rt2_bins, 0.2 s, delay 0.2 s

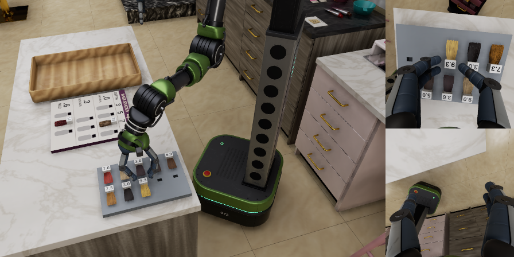R 663 -178 98, 2 1 -100, 47 -88 0, 126, tips 0 -75 146, 12 74 147, -12 74 147. L 144 771 59, -23 20 -95, 77 64 -5, 32, tips 0 25 145, 12 -24 146, -12 -24 147. Base. Camera -258 1334 845, 29 -69 -67, -92 -38 0

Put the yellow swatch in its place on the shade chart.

0 128 128 128 128 128 128 0 128 128 128 128 128 128 128 128 128 128 129 116 128 128 128 188 128 128 128 128 128 128 128 128 128 128 128 128
